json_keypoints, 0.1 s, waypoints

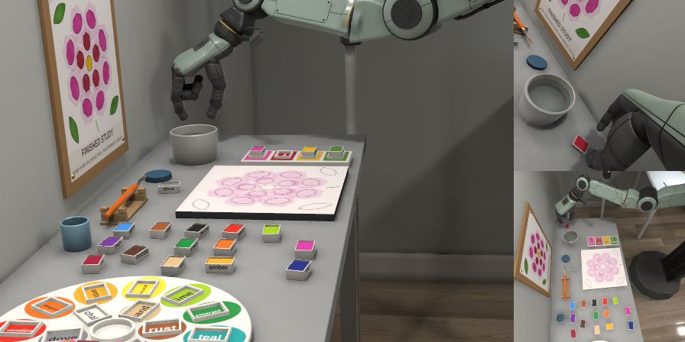R 888 -152 70, 9 -11 -99, 91 42 4, 23, tips 20 27 148, 20 85 150, 8 53 90, -13 48 80. Camera 356 1390 425, 25 -93 -29, -97 -24 -5
{"arm": {"points": [876.9, -139.1, 189.2, 868.9, -161.2, 69.6, 907.7, -143.4, 71.4], "thumb": [19.9, 27.0, 148.3], "index": [19.6, 85.0, 150.1], "middle": [8.0, 52.7, 89.5], "ring": [-13.3, 48.1, 79.7]}}

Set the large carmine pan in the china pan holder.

{"arm": {"points": [876.6, -136.6, 160.4, 869.2, -158.6, 40.9, 907.0, -141.2, 42.6], "thumb": [19.7, 26.2, 148.2], "index": [19.4, 84.4, 150.0], "middle": [7.9, 53.0, 89.0], "ring": [-13.3, 48.1, 79.8]}}
